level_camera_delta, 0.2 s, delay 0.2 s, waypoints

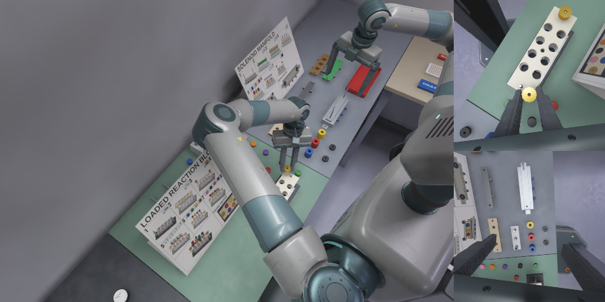R 408 772 774, 0 100 0, 66 0 -76, 128. L 213 986 544, 1 96 -29, -100 -1 -6, 27. Base. Camera 1095, -1 85 53, 100 1 0

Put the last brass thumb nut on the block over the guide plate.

R499500500500500500500 L517487480499488499490 B501500500
